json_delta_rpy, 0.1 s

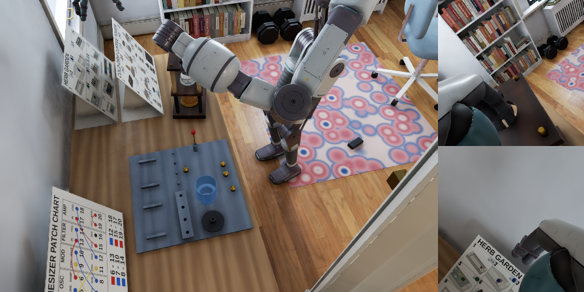R 816 -219 463, 0 0 -100, 100 0 0, 119, tips 21 -14 152, 30 130 154, 6 130 155. L 581 -10 294, -4 -4 -100, 40 92 -5, 52, tips 21 -23 153, 33 -96 155, 10 -94 154. Base. Camera 881 1011 1162, -24 -55 -80, -91 41 -1

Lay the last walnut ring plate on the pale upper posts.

{"left": {"position": {"x": 0.1, "y": 0.1, "z": 1.3}, "grip": 0.41, "thumb": {"thumb_x": -1.5, "thumb_y": 14.6, "thumb_z": 2.0}, "index": {"index_x": -1.0, "index_y": -6.0, "index_z": 1.0}, "middle": {"middle_x": 2.0, "middle_y": -8.1, "middle_z": 1.1}}}
